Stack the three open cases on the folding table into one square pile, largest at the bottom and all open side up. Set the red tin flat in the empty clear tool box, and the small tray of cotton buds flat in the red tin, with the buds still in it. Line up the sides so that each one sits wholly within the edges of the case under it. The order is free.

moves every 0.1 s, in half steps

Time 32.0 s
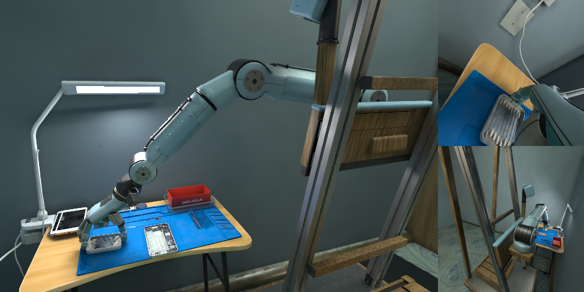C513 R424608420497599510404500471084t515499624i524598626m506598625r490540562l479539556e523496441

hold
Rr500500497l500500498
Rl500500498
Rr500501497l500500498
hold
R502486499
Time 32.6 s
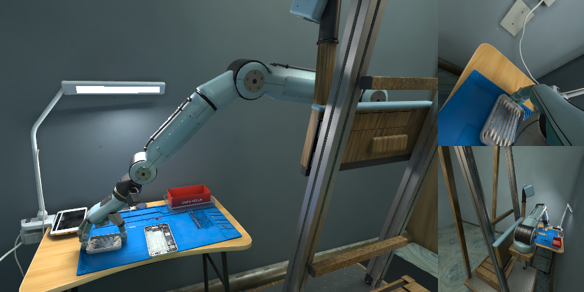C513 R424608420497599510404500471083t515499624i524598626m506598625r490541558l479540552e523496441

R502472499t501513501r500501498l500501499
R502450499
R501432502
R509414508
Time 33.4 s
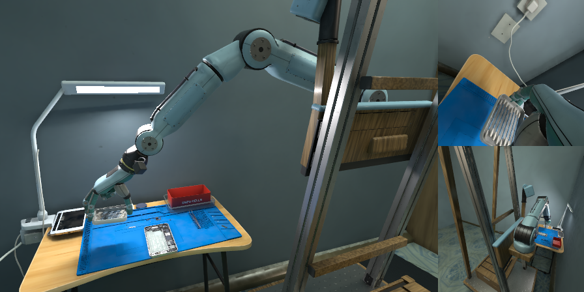C513 R429588425496599510404499471083t515499624i524598626m506598625r490543556l478542551e528474445

R591476588
R592492595499502498500
R592498598
R587500602
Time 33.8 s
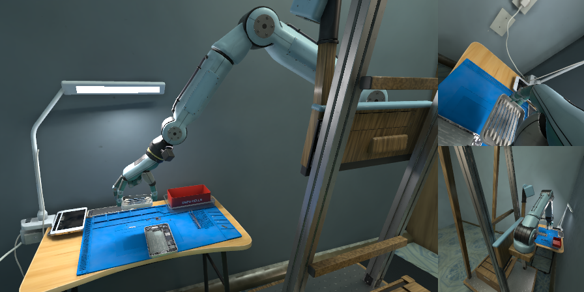C513 R444585441496599510404499471083t515499624i524598626m506598625r490543556l478542551e531460456

R585502603500502500500
R580502603
R574504599499504498500
R565502591
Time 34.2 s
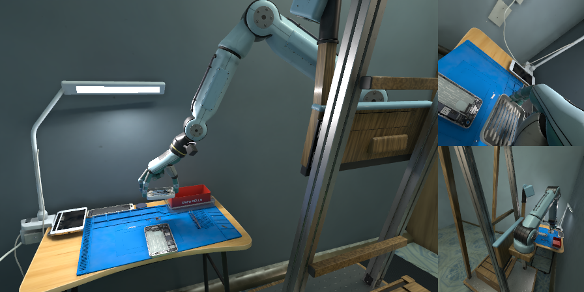C513 R457586458496599510404499473083t515499624i524598626m506598625r490543556l478542551e534453469

R557504578
R545502561e510484544
R535500546e509490529
R521500529e504494515
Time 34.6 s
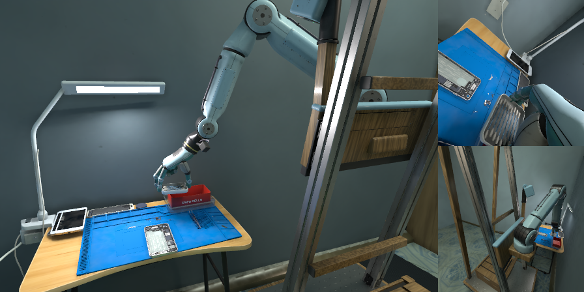C513 R466586469497600509404499473083t515499624i524598626m506598625r490543556l478542551e535450478

Re502496509
hold
hold
hold
R509498511502498499500
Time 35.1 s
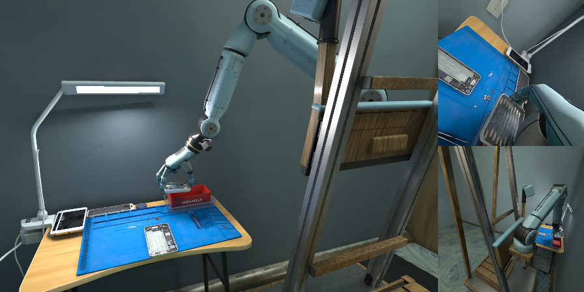C513 R467587471497600509404500473083t515499624i524598626m506598625r490543556l478542551e536449479

R516500526502494499500
R530502548501490502500
R537504563501486502500
R541512572500486500500
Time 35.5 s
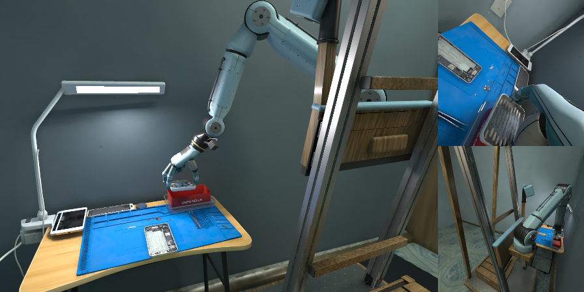C513 R471587480496599510405500468083t515499624i524598626m506598625r490543556l478542551e537449487

R542524569500486500500
R532542551
R520558530
R509564511
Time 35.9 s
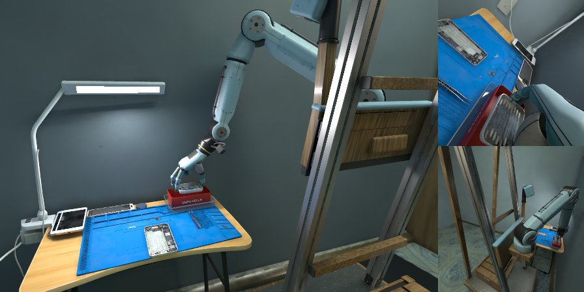C513 R476595488496599510407500463083t515499624i524598626m506598625r490543556l478542551e536453498

R504562505
R502552499
R500542500
R500532500
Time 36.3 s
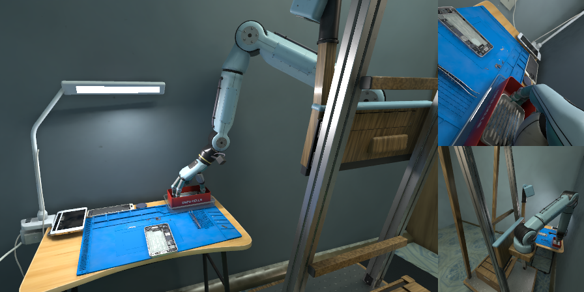C513 R476604488496599510407500463083t515499624i524598626m506598625r490543556l478542551e531461498

R500522500
R502514499
hold
hold
Rt501509501i499495501m500495501
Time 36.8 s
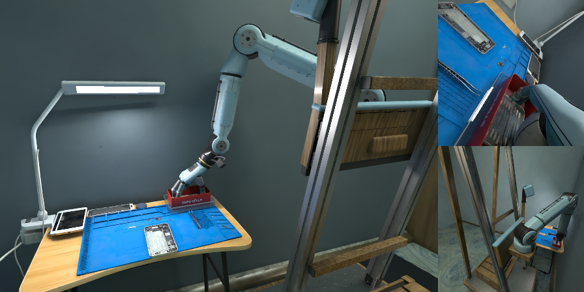C513 R476606488496599510407500463084t515499624i523598626m506598625r490543556l478542551e530463498

Rt500503500i500498500m500498500
Rt500499500i500501500m500501500
hold
Ri500501500m500501500
Rt500499500i500501500m500501500
Rt500497500i500503500m500503500
Rt500492500i500504500m500505500r500499502l500499502
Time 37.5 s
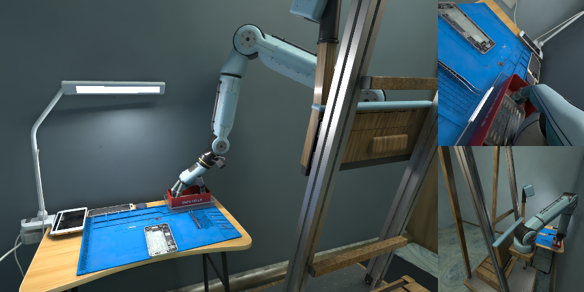C513 R476607488496599510407500463091t515495624i524602625m507601625r490543556l478542551e529464498

Rt500494500i500504500r500499504l501498503
Ri500501500m500502500r501497505l501498505
R502496499i500499500m500499500r500499506l501499503
R502484499r500500504
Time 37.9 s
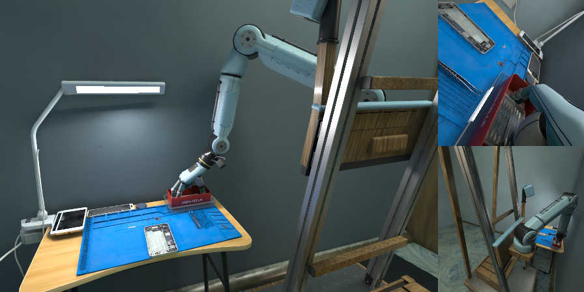C513 R476606488496599510407500463096t515490624i524603625m507604625r490540562l479539556e529464498

R502468499r500500504l500500502
R500444500r500500502
R502424499r500500502
R501402494l500500502
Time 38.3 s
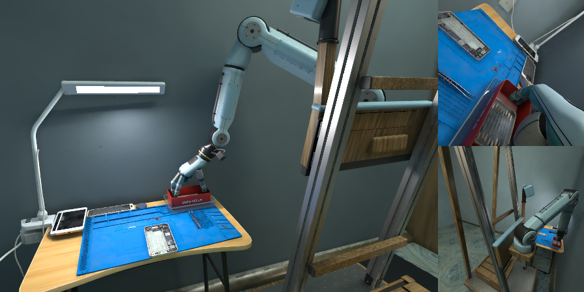C513 R476597488496599510407500463096t515490624i524603625m507603625r490540565l478539557e533457498

R500388484r500500501
R498392460
R499406439l501500501
R497428424
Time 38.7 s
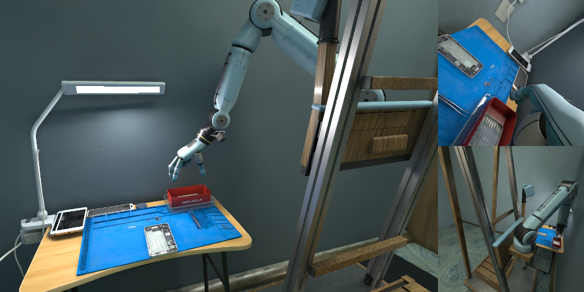C513 R476581481496599510407500463096t515490624i524603625m507603625r490540566l479539559e542444495

R497446427
R496462439
R497472453
R500482472
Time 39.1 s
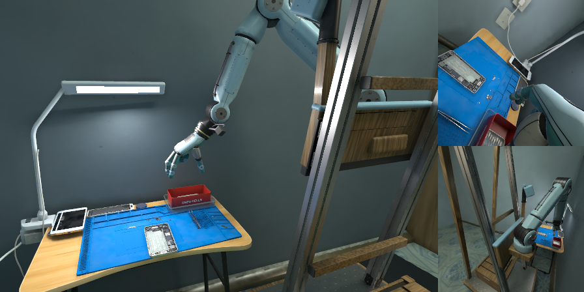C513 R475574472496599510407500463096t515490624i524603625m507603625r490540566l479539559e545439486

R500490487
hold
hold
hold
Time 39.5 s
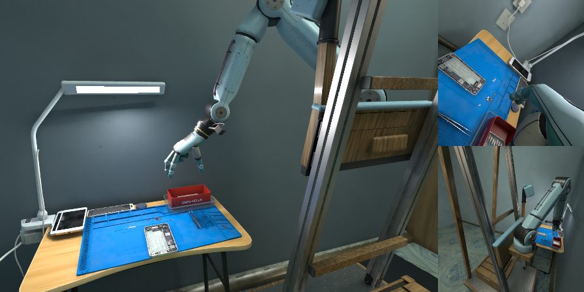C513 R475574471496599510407500463096t515490624i524603625m507603625r490540566l479539559e546438485

hold
hold
R502498499
hold
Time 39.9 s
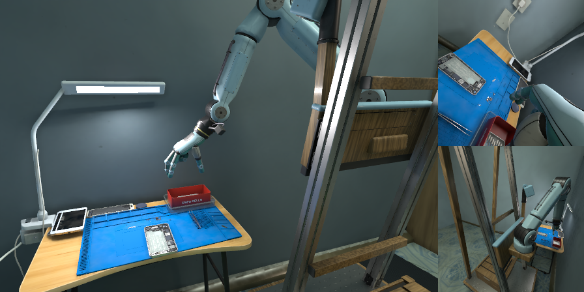C513 R475574471496599510407500463096t515490624i524603625m507603625r490540566l479539559e546438485

done
